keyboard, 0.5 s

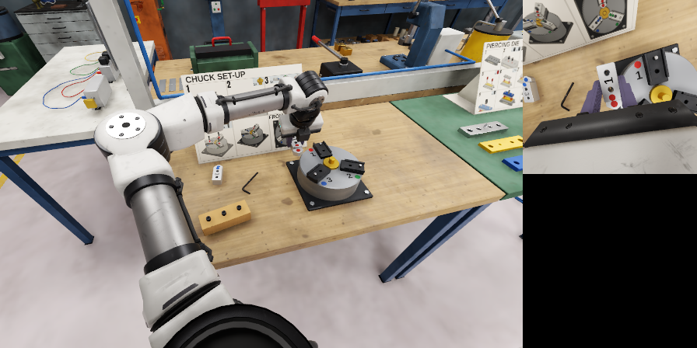R 105 441 567, 0 92 38, 98 -7 17, 30. Base. Head -14 46. Camera 578, 0 72 70, 100 0 0

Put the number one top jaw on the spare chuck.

> d86 f5 w23 k1 q4 j4 x30
